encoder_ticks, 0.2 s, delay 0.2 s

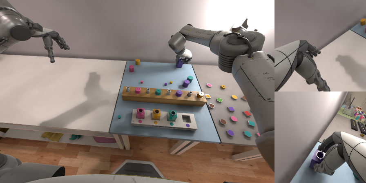R joints 88 31 -99 36 -110 74 -58, 856 -272 50, 32 3 -95, 10 -100 0, 31, tips 14 24 134, 25 72 136, 7 72 135, -11 43 69. L joints 34 78 -14 118 68 -82 41, 608 441 234, 0 0 -100, -100 0 0, 104, tips 9 10 133, 25 -112 135, 6 -113 135, -11 -113 131. Torso joints 625. Base. Camera 133 7 538, 64 5 -77, 7 -100 0
3044,2398,927,2460,797,2885,1386,31,14,24,134,25,72,136,7,72,135,-11,43,69,2439,2940,1893,3395,2823,1111,2512,104,9,10,133,25,-112,135,6,-113,135,-11,-113,131,625,0,0,2048

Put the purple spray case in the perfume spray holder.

3089,2483,911,2653,797,2943,1484,16,16,47,128,24,60,133,7,61,131,-11,43,65,2438,2940,1894,3396,2824,1111,2513,104,9,10,133,25,-112,135,6,-113,135,-11,-113,131,625,0,0,2048
